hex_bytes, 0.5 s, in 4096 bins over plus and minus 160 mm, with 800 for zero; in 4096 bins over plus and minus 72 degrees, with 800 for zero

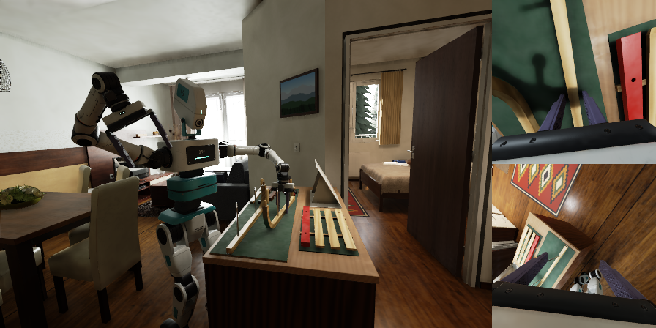R -326 58 756, 41 91 8, -90 41 -15, 128. L 195 472 1291, -6 99 -13, 91 0 -41, 42. Base. Camera 504, -1 14 99, 100 5 0

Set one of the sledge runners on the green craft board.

8008008008008008000008037FD8097FC7FB801FC4800800800
